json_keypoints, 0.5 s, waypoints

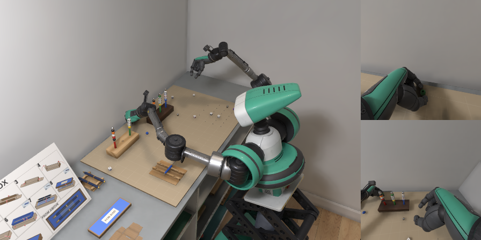R 610 -154 273, 13 45 -88, 96 -27 0, 11, tips 15 29 124, 15 66 126, 6 43 74, -10 40 66, -21 39 60. L 828 130 24, 33 -41 -85, -77 -63 1, 12, tips 15 -28 125, 15 -65 126, 6 -44 74, -10 -40 66, -22 -39 59. Base. Camera -311 1120 1092, 51 -63 -58, -78 -63 1
{"right": {"points": [594.8, -208.8, 378.6, 595.4, -150.4, 272.6, 625.2, -158.6, 272.8], "thumb": [15.4, 28.6, 124.0], "index": [15.2, 65.7, 125.9], "middle": [6.4, 43.3, 73.8], "ring": [-9.6, 40.2, 65.8], "little": [-20.9, 39.1, 59.6]}, "left": {"points": [788.8, 179.2, 125.6, 815.9, 119.8, 23.7, 840.3, 139.8, 23.4], "thumb": [14.8, -28.1, 124.6], "index": [14.9, -65.5, 125.8], "middle": [6.3, -43.9, 74.4], "ring": [-9.8, -40.2, 66.1], "little": [-21.6, -39.0, 59.2]}, "base": [0.0, 0.0, 0.000]}

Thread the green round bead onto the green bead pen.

{"right": {"points": [594.7, -208.7, 378.6, 595.4, -150.3, 272.6, 625.2, -158.6, 272.8], "thumb": [15.5, 28.8, 124.1], "index": [15.0, 65.5, 125.8], "ring": [-9.6, 40.0, 65.5], "little": [-20.8, 38.6, 59.5]}, "left": {"points": [788.4, 179.1, 124.3, 819.1, 122.3, 22.4, 836.9, 137.0, 22.3], "thumb": [15.1, -33.4, 124.5], "index": [16.0, -58.6, 125.8], "middle": [6.0, -43.4, 74.1], "ring": [-9.8, -40.2, 65.9], "little": [-21.4, -38.9, 59.2]}}
